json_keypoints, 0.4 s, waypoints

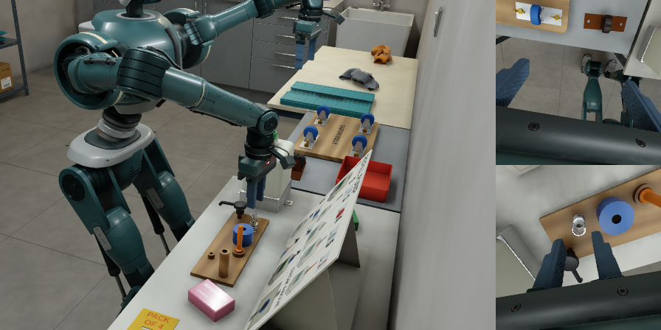R 466 -154 100, 1 0 -100, -8 -100 0, 32. L 417 307 332, 0 0 -100, 0 -100 0, 110. Base. Camera 811 -1091 707, -33 83 -46, 91 40 7
{"right": {"points": [464.7, -153.4, 220.1, 467.7, -127.9, 100.0, 463.6, -179.5, 100.1]}, "left": {"points": [417.2, 307.2, 452.2, 417.3, 242.1, 332.3, 417.3, 372.1, 332.2]}, "base": [0.0, 0.0, 0.000]}

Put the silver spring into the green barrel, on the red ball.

{"right": {"points": [465.7, -155.5, 176.2, 469.2, -129.7, 56.2, 465.0, -181.3, 56.1]}, "left": {"points": [417.3, 307.2, 452.2, 417.3, 242.1, 332.2, 417.4, 372.1, 332.2]}}
